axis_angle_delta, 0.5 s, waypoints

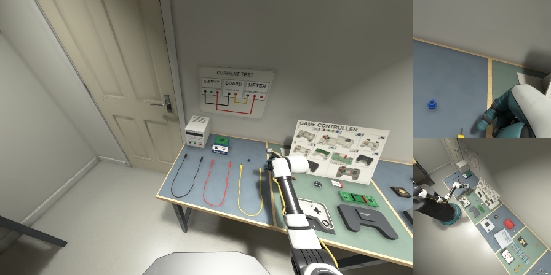R 552 -342 77, 18 29 -94, 87 -49 1, 11, tips 15 28 124, 15 65 125, 6 44 74, -10 40 66, -21 39 60. Base. Camera 84 -6 691, 76 -1 -65, -1 -100 0

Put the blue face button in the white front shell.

position: 8.0 4.8 -3.2; rotation: 0.32 -0.17 -0.93 15.7; gripper: 1.1; thumb: 0.0 0.0 0.0; index: 0.0 0.0 0.0; middle: 0.0 0.0 -0.1; ring: 0.0 0.0 0.0; little: -0.1 0.0 -0.1
base: 0.0 0.0 0.0
